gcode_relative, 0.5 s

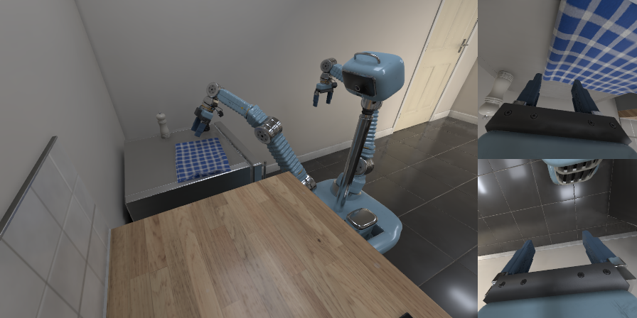R 425 -202 931, 0 0 -100, 0 100 0, 94. L 427 609 925, 0 56 -83, -100 0 0, 59. Camera -575 806 1405, 77 -33 -55, -41 -91 -4

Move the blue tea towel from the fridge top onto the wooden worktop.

T2 G91 G1 X7.9 Y4.2 Z-45.2 A1.7 B4.8 C-7.4 S56.5
